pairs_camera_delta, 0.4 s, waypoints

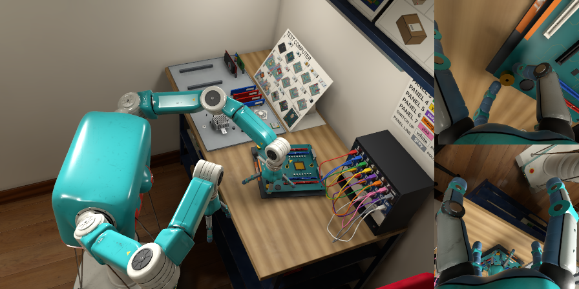R -36 226 1265, -5 68 73, -18 -73 66, 126, tips 0 -73 123, 72 0 123, 0 72 123, -72 0 123. L 199 162 1602, -6 67 74, 4 -74 67, 29, tips 0 21 123, 96 0 108, 0 -21 123, -96 0 109. Base. Camera 1326, 5 -68 -73

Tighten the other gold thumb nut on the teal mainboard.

R: position x=+0 y=-1 z=+0 rotation rx=-0.1 ry=+0.3 rz=+0.3 ring ring_x=+0 ring_y=+0 ring_z=+0 | L: position x=+0 y=+0 z=+0 rotation rx=+2.0 ry=-21.4 rz=-23.5 grip=-25 thumb thumb_x=+0 thumb_y=-7 thumb_z=+0 index index_x=+0 index_y=+0 index_z=+0 middle middle_x=+0 middle_y=+9 middle_z=-1 ring ring_x=+0 ring_y=+0 ring_z=+1 | base forward=+0 left=+0 turn_left=+0.0
